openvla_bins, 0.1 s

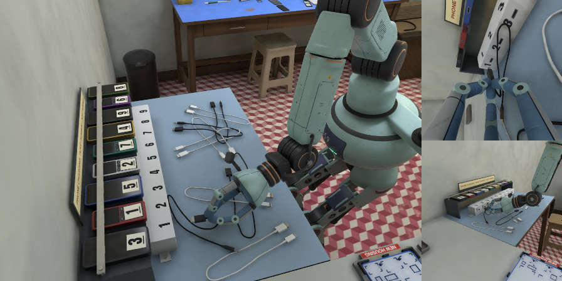R 2 172 736, -82 56 -10, 39 68 62, 0, tips 0 -8 146, 6 4 144, -7 3 145. Base. Camera 672, 0 -75 -66

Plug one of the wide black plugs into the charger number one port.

123 131 128 128 129 128 0 128 128 128 128 128 128 128 128 128 128 128 128
